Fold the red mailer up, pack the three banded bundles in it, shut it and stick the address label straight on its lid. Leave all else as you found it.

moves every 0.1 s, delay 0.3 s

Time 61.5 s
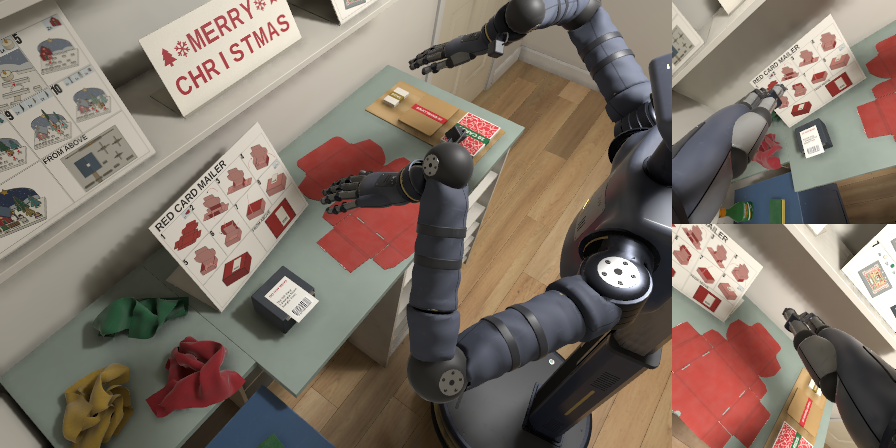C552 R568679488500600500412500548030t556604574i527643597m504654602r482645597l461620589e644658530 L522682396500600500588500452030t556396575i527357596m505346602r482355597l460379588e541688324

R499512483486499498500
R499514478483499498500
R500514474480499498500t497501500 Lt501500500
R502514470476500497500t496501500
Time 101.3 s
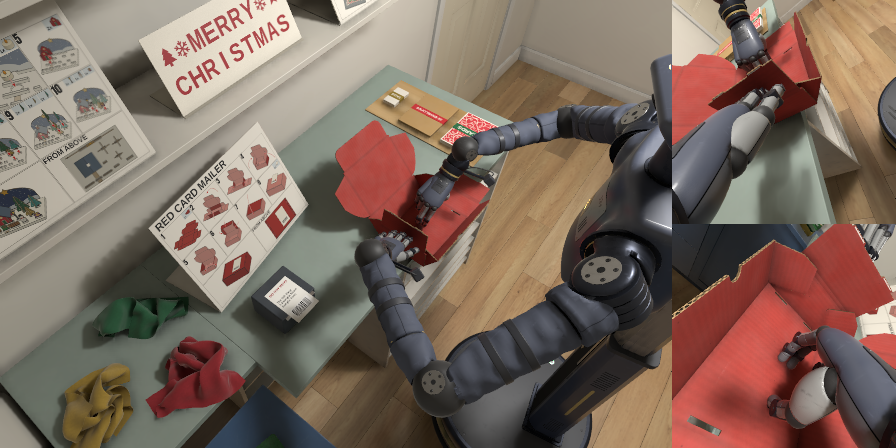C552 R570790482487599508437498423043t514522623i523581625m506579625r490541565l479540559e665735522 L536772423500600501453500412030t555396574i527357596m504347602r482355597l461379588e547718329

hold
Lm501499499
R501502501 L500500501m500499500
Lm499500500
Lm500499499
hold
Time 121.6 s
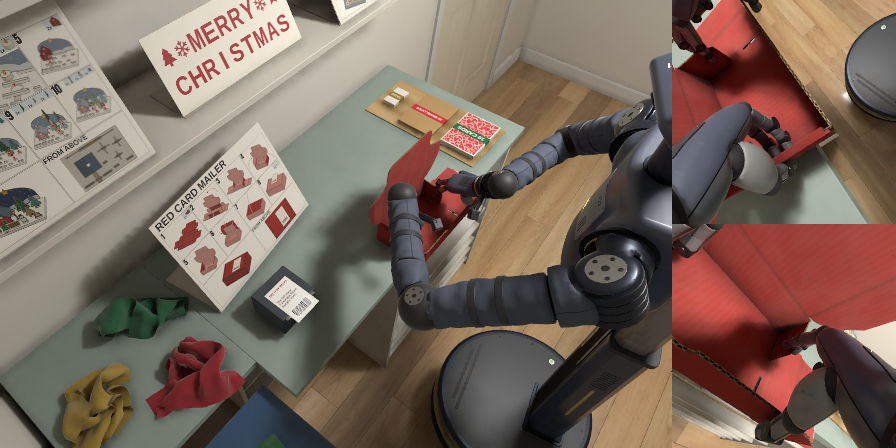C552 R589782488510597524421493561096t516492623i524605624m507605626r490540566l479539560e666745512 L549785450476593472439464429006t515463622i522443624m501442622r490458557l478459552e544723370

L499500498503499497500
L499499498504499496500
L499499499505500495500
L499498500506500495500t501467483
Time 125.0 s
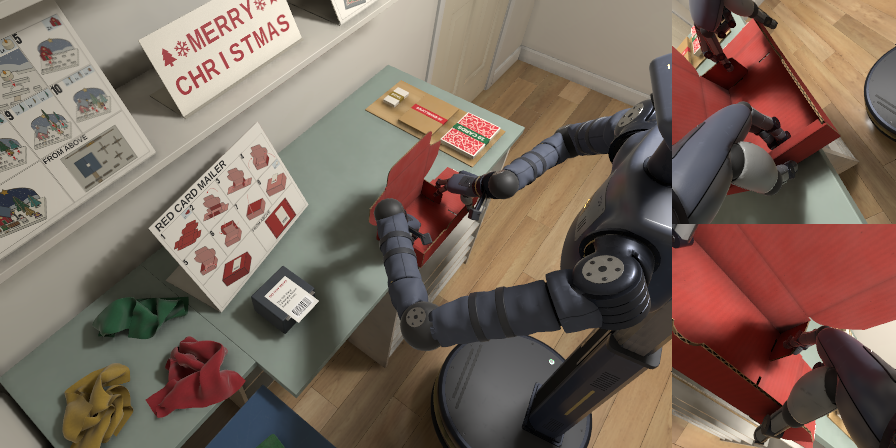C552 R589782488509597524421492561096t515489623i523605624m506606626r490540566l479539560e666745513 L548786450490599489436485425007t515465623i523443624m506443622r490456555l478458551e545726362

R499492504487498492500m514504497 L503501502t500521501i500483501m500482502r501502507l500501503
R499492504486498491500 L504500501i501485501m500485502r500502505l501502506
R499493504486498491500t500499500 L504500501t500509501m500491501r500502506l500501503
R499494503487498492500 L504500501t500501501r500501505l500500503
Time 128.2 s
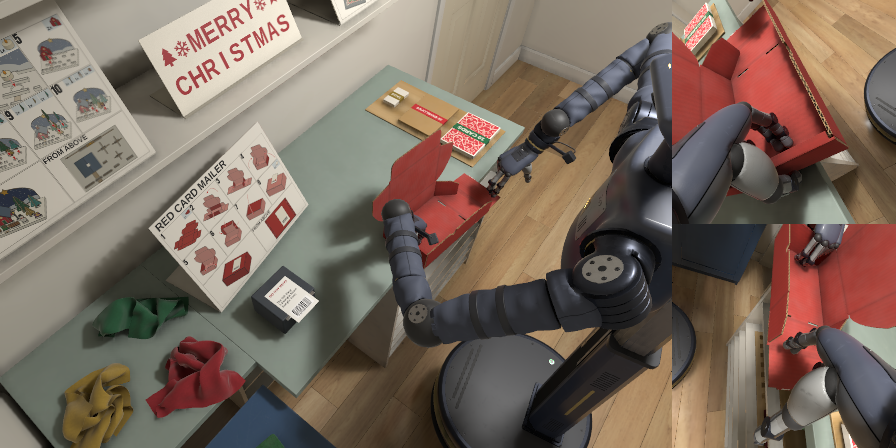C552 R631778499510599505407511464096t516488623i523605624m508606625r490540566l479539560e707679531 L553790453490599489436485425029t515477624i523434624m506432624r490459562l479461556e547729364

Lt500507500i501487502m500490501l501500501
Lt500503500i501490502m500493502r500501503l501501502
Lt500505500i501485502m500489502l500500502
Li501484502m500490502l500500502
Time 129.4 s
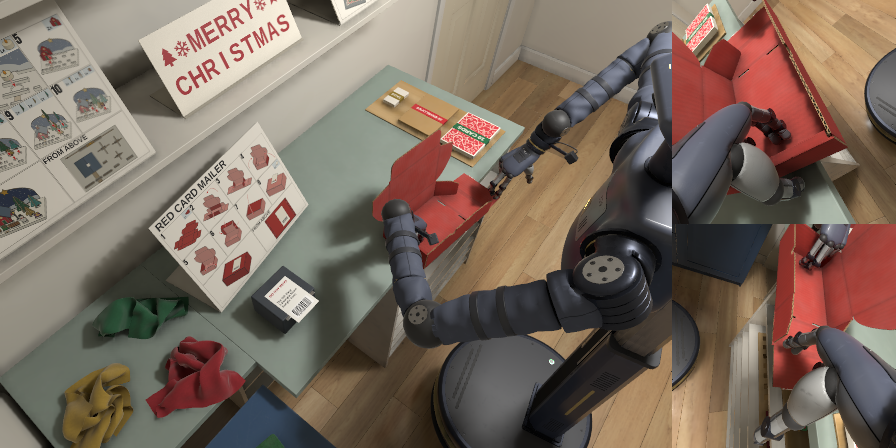C552 R632778498510599504407511464096t516488623i524606624m506606625r490540566l479539560e707679531 L553789452489599489436485425050t515485625i523421625m506419625r490459566l478461560e547728364

Lm501497502
Lr501502500
Li501488500m500497501r501501500
L499509498m500497501
Lm500498501
Li501489500
Lr500501499
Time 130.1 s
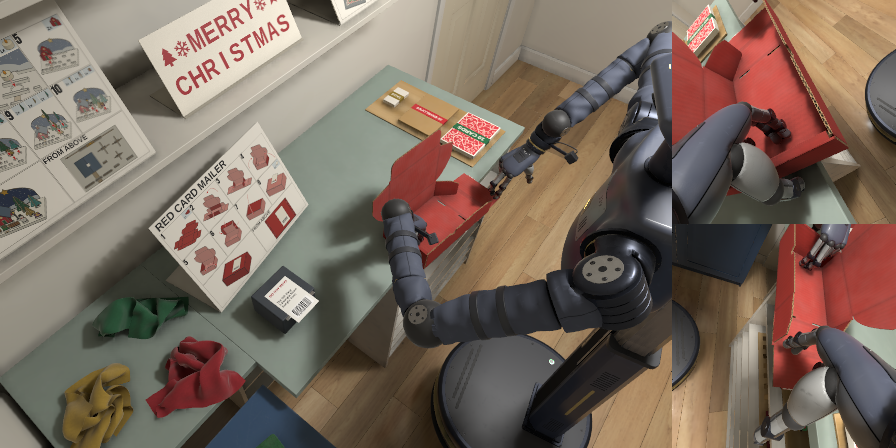C552 R632778498510599504407511464096t516488623i524606624m506606625r490540566l479539560e707679531 L553789453490599490435486425051t515485625i524420626m507419626r490460567l478461560e547728364

Li501490500m500499501
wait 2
Li501491500
Lm500499501
hold
Li501492500m499500500
Lt500499500
L501505497498501501500t500495500i500503500m500505500r500500499
L504499496498504501500i500504500m500505500
L506494496498507501500t500495500i500505500m500505500r500499500
L506489497499507501500t500495500i500505500m500505500
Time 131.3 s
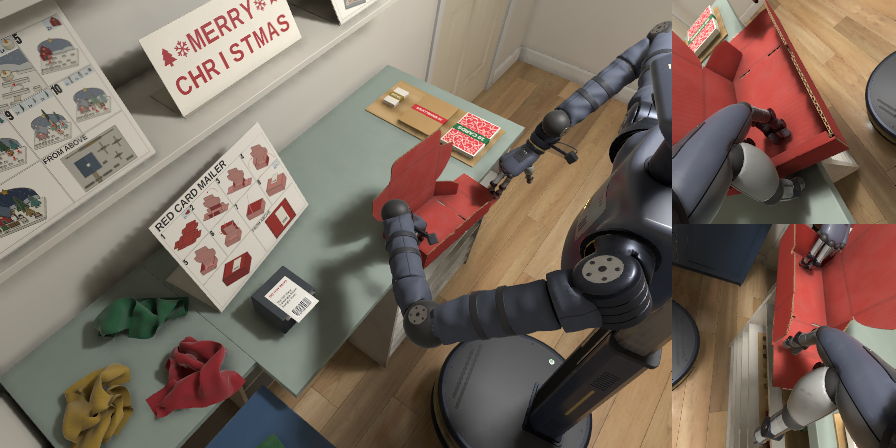C552 R632778498510599504407511464096t516488623i524606624m506606625r490540566l479539560e707679531 L553789453490599490435486425050t515485625i524419625m506420625r490460566l478461560e547729364

L504489498500505500500t500495500i500505500m500505500
L500494498500502500500t500495500i500505500m500505500
L498498499499501501500t500495500i500505500m500506500
L497500499t500494500i500505500m500505500
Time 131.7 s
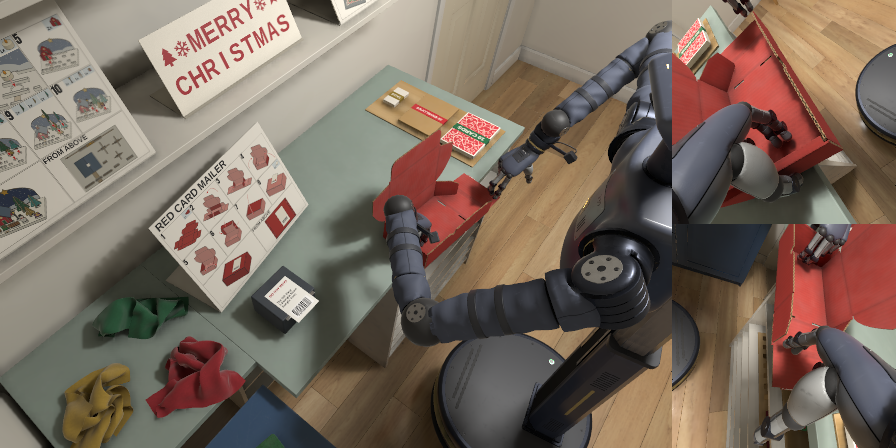C552 R632778498510599504407511464096t516488623i524606624m506606625r490540566l479539560e707679531 L555786451489599489429484431039t515479625i524425625m506426626r490460566l478461560e546727364

L497501500499500501500t500494500i500505500m500506500
L497500499t500494500i500505500m500506500
L497500499499500501500t500497500i500505500m500506500
L497500499t500500499i500505500m500506500
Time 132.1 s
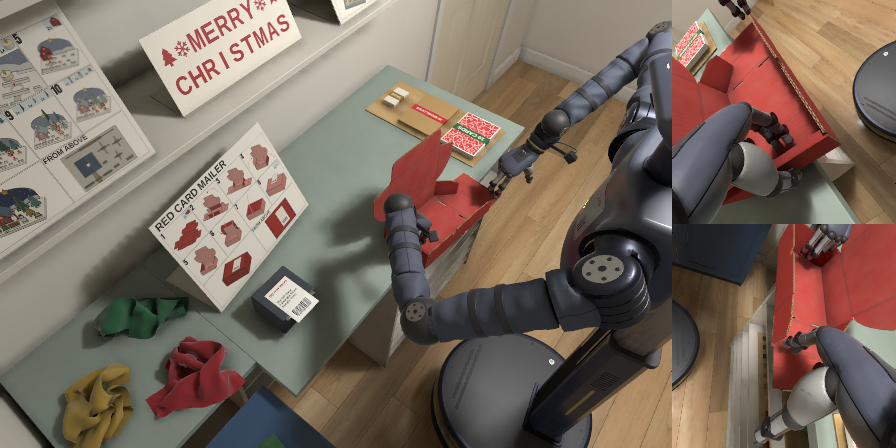C552 R631778498510599504407511464096t516488623i524606624m506606625r490540566l479539560e707679531 L554785451487599488428483432026t515474625i524431625m506433626r490460566l478461560e546726364

L497500499499500501500i500505500m500506500
L496500499i500505500m500506500
L496500499i500505500m500506500
L497500499499500501500i500505500m500506499
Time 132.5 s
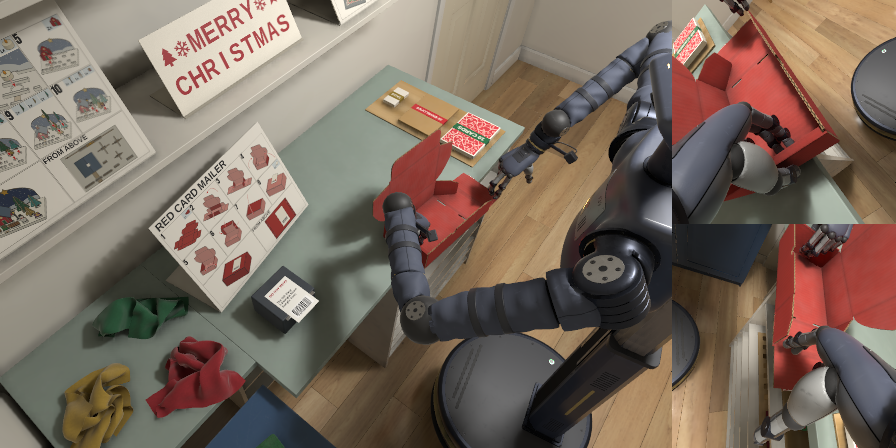C552 R632778498510599504407511464096t516488623i524606624m506606625r490540566l479539560e707679531 L553785450486598487428481433017t515471625i524437625m506440626r490459566l478461560e545726365

L498500499i500506500
Li500506500m500501500
Li500506500
Lt500492498i499503498m500504498r500500499l501500499
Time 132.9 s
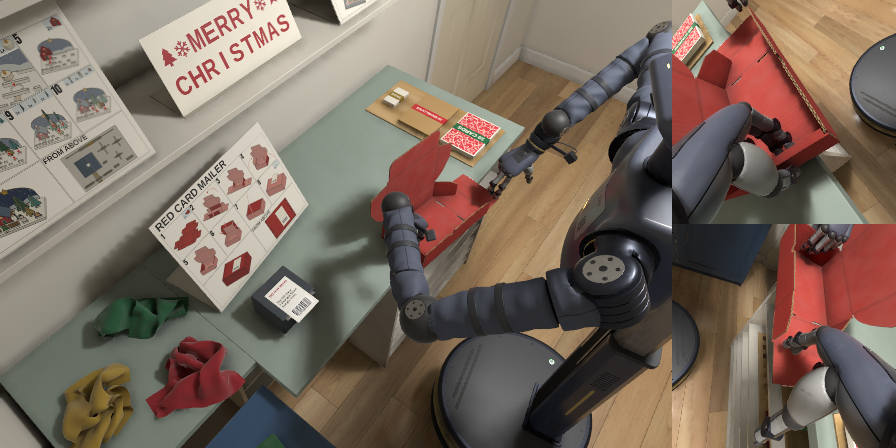C552 R632778498510599504407511464096t516488623i524606624m506606625r490540566l479539560e707679531 L552785450485598486429479433011t515471624i524443626m506447626r490459566l478461560e545725365

Lt501481495i498506496m499509495r500500497l501500497
Lt503472490i497510494m499513493
Lt503473490i497511495m499513493r500500497
Li497512495m499514493r500500497l500500497
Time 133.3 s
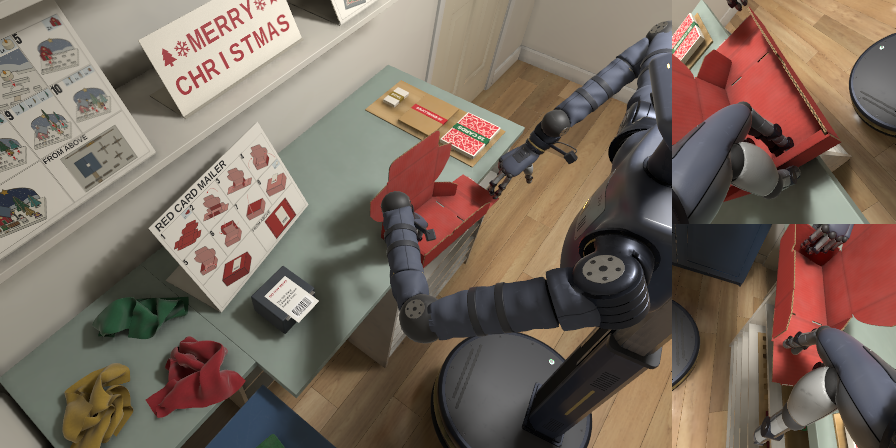C552 R632778498510599504407511464096t516488623i524606624m506606625r490540566l479539560e707679531 L552785450485598486429479433008t515471624i524448625m506448625r490459566l479461560e545725365

Lt503474490
Lm501514492r500500497
Lr500500497l501499498
hold
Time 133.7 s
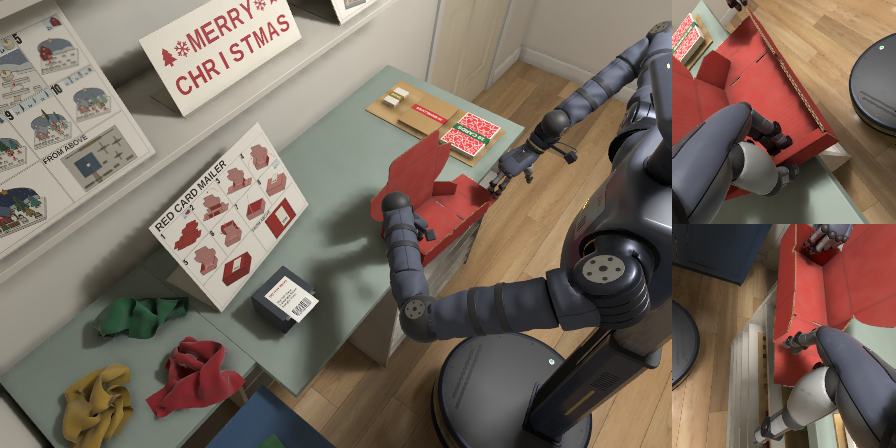C552 R632778498510599504407511464096t516488623i524606624m506606625r490540566l479539560e707679531 L552785450485598486429479433004t514468624i522449624m503449625r490460562l479461556e545725365

Lt503473489r500499497l500499498
hold
Lt502473489m500513493l500500498
hold
Lr499499499l500499499
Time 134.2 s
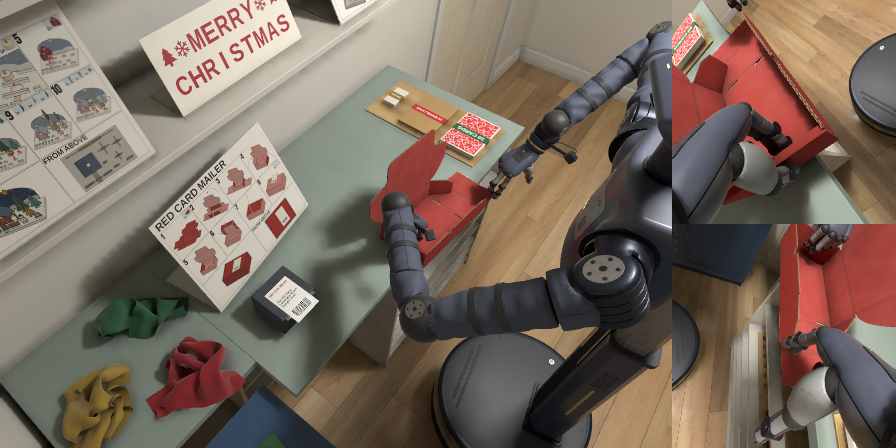C552 R632778498510599504407511464096t516488623i524606624m506606625r490540566l479539560e707679531 L552785450485598486429479433004t515468624i523449625m505449625r491459558l479459553e545725365

hold
L499498500500499500500
L499495501500498500500
L499493501500496500500
L498495502500494500500
L497498502500492500500
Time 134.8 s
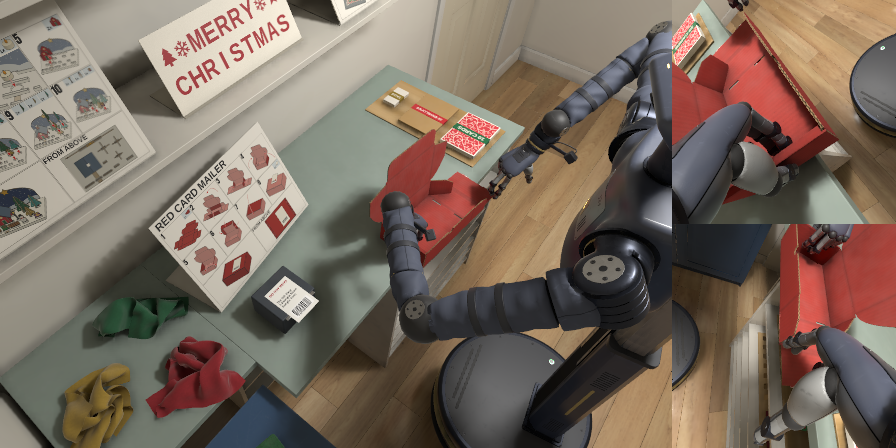C552 R632778498510599504407511464096t516488623i524606624m506606625r490540566l479539560e707679531 L551784450485598486429480432004t515468624i523448625m504449625r490458556l478458551e545725365

L497500502500492500500
L498500502500493500500
L499501501
L499503501
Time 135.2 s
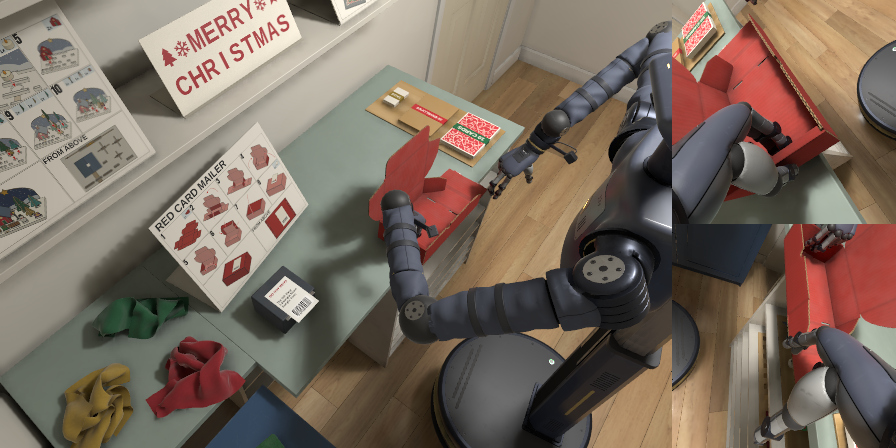C552 R632778498510599504407511464096t516488623i524606624m506606625r490540566l479539560e707679531 L551783451487598485436480426004t514468624i523448625m504449625r490458556l478458551e545725364

L500505500499502501500
L500505500500504501500t501474489i498511495m500514491r500499499l500500499
L500503500500503500500
hold
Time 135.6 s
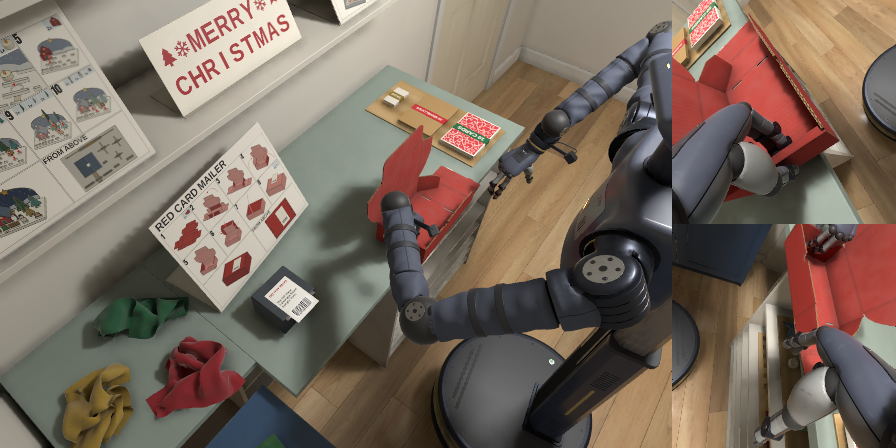C552 R632778498510599504407511464096t516488623i524606624m506606625r490540566l479539560e707679531 L550784451487598484439480423004t514468624i523448625m504449625r490458556l478458551e545725364

Lm498513492
hold
hold
hold
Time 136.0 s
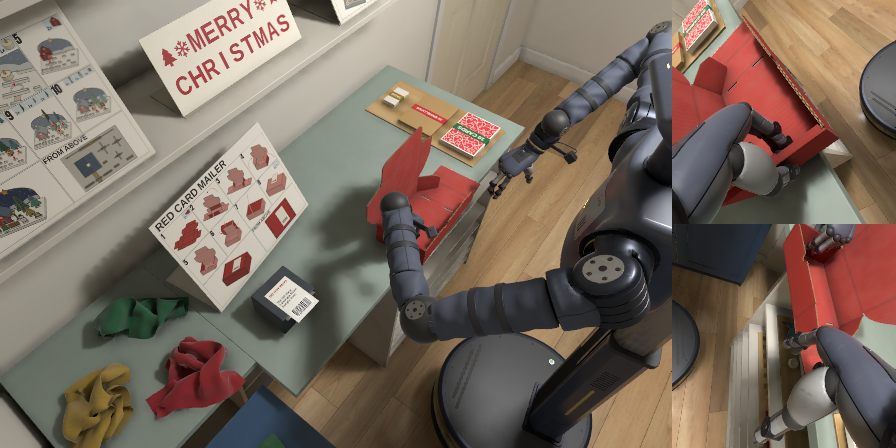C552 R632778498510599504407511464096t516488623i524606624m506606625r490540566l479539560e707679531 L550785451487598484437480425004t516468624i523449625m508449625r490457556l478458551e545726365

hold
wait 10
L499503499501499500500t500474490i498510496m502513493
L497506499502498499500t500476491i498509496m502512493
L497508498502497498500t500477492i499508497m502511494
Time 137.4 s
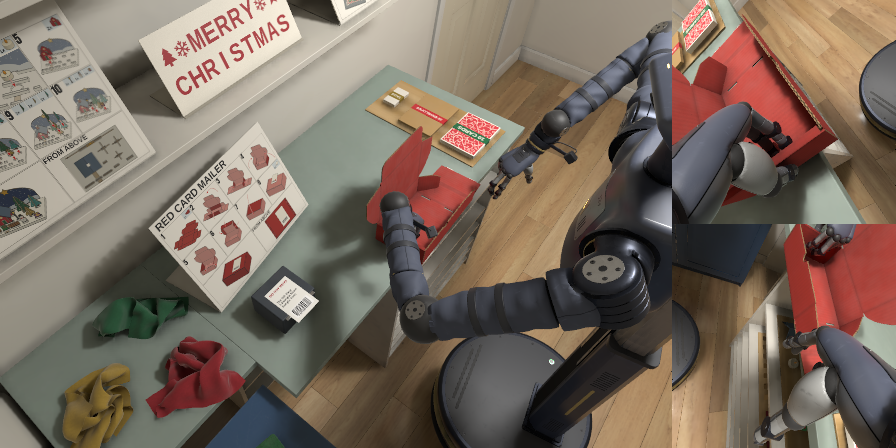C552 R632778498510599504407511464096t516488623i524606624m506606625r490540566l479539560e707679531 L550785451487598484437479425004t514468624i523448625m503450625r490457556l478458551e545726365

L496511497502497498500t499478492m499509495
L496514497501497498500t498479492i499507497m497508496
L495516496501497498500t502479493i498507497m497509496
L494515496
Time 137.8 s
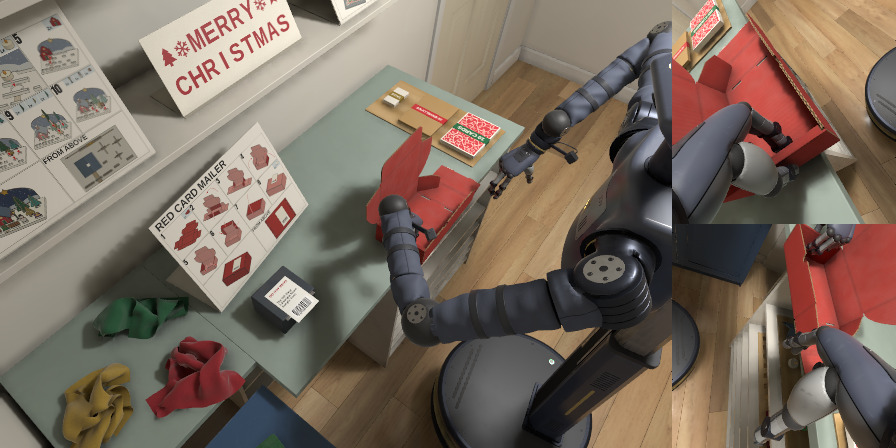C552 R632778498510599504407511464096t516488623i524606624m506606625r490540566l479539560e707679531 L550785452489599487439483423004t515469624i523449625m509449625r490457556l478458551e546726364

Lt503480493
hold
hold
L495513496
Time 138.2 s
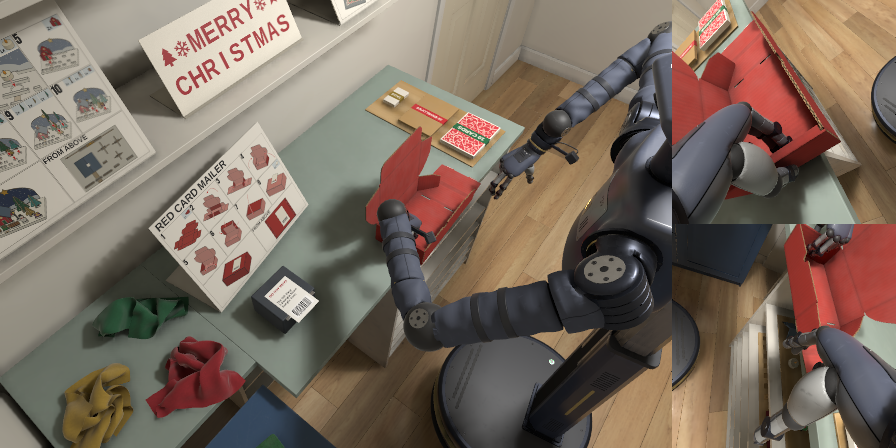C552 R632778498510599504407511464096t516488623i524606624m506606625r490540566l479539560e707679531 L550786452491599490441486421004t514469624i523450624m507450624r490457555l478458550e546728362

hold
L496512496t501488497i499504499m499505498
L496509497t500498500i500501500m500501500
L496507498t500501500i500499500m500499500
L497504498498500500500t500502500i500498500m500498500
L499500498t500503500i500496500m500496500r500500501
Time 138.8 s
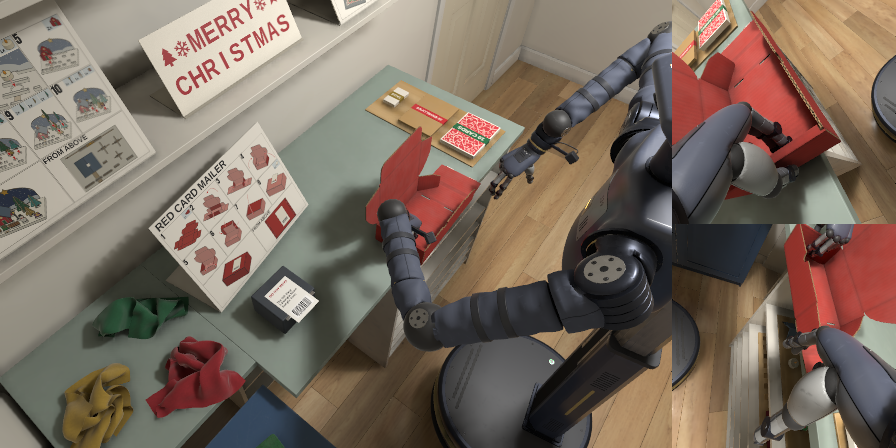C552 R632778498510599504407511464096t516488623i524606624m506606625r490540566l479539560e707679531 L550786452491599490441486421005t514469624i523449625m507450624r490457555l478458550e546728362

L501498500t500505500i500490500m500491500r500501502l500501501
L502497501t500514500i500481501m500480501r500500504l500501503
L504498502t501517500i500479501m500477501r500503505l501502506
L504499502t501511500i500482501m499481501r500502506l501500504
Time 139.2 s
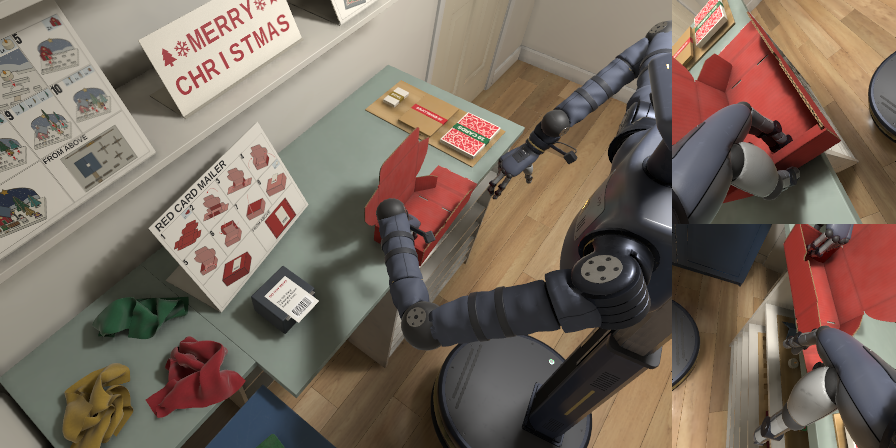C552 R631778498510599504408511464096t516488623i524606624m506606625r490540566l479539560e707679531 L549787451490599488440484421011t514473624i523447625m507447624r490457555l478458550e546728362

L504500502t501502500i500490500r500501503l501500502
L504500502t500498500r500500502l500500502
L505500502r500500502
L505500502i500499500
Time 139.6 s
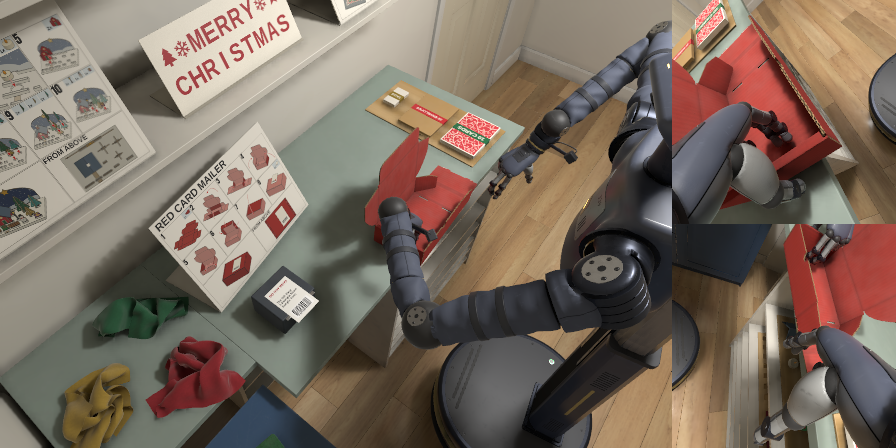C552 R632778498510599504408511464096t516488623i524606624m506606625r490540566l479539560e707679531 L550786452491599488441485421049t515488624i524424626m507423625r490459561l478460556e546728363

L504501502r500500502l500500502
L503503502r500500502
L502506501r500500502
L501509501l501500501
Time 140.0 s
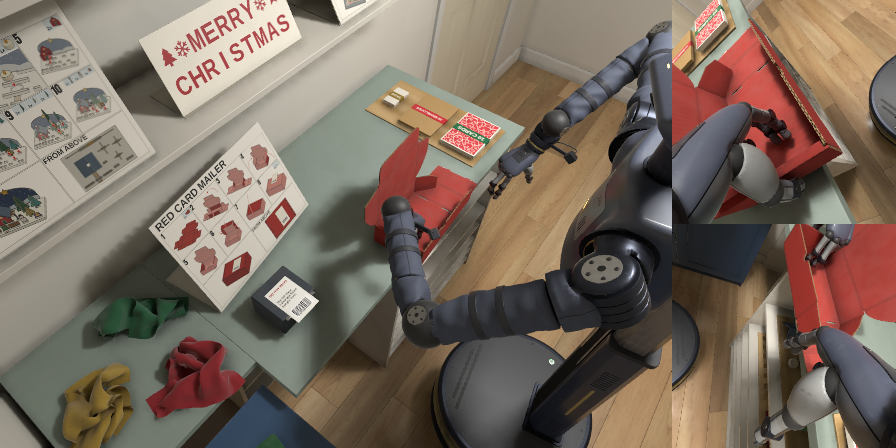C552 R632778498510599504407511464096t516488623i524606624m506606625r490540566l479539560e707679531 L552786453491599488441485421050t515486624i524421626m506421626r490459563l478460557e546728363

L501511501e501501502
L501510500
Lt500498500l500501501
hold
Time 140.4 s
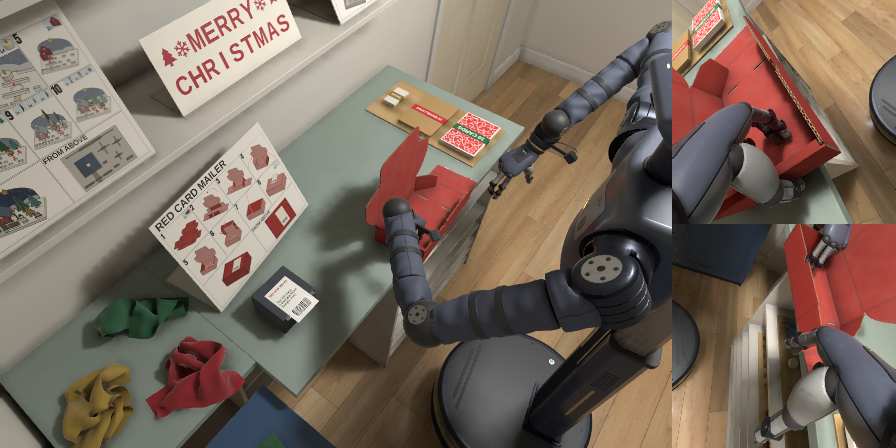C552 R632778498510599504407511464096t516488623i524606624m506606625r490540566l479539560e707679531 L553789454491599488440485421050t515486624i524422625m506421625r490459565l478460559e547729364

Li500497500m500498500
Lt500497500
Li500496500m500497500
Lt501496501i500496501
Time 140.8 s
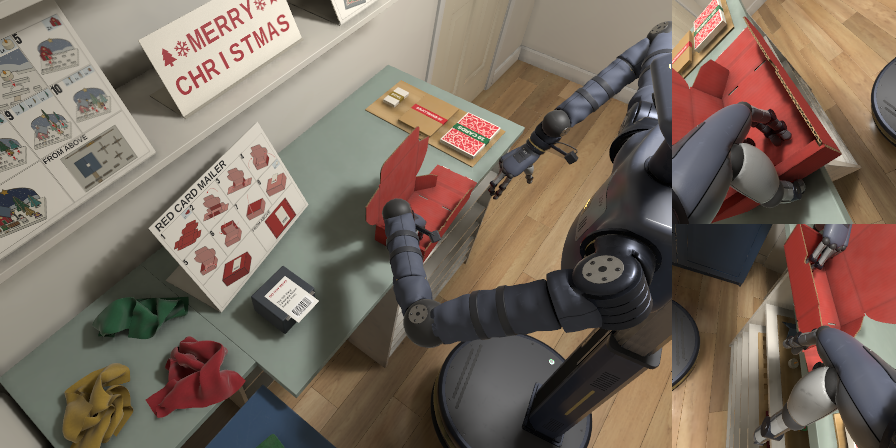C552 R632778498510599504407511464096t516488623i524606624m506606625r490540566l479539560e707679531 L553789454491599489440486421050t515487624i524423625m506422625r490459566l478461560e547729364

Li500496501
Li500495501m500497501
L500508499t500496500
Li500495501
Le506509501
Le512518501
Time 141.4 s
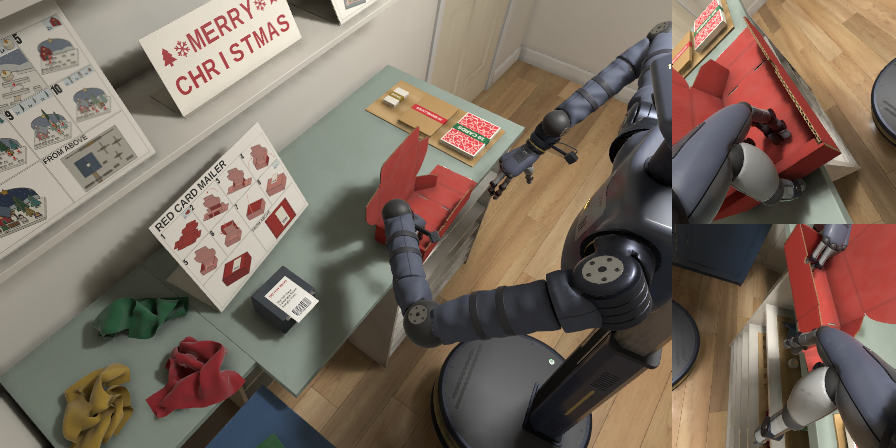C552 R632778498510599504407511464096t516488623i524606624m506606625r490540566l479539560e707679531 L553789454491599489440486421050t515486625i524422625m506420625r490459566l478461560e547729364

Lt501496499e517523502
Lm501499501e519524504
Li501494501e520524505
Le521523506
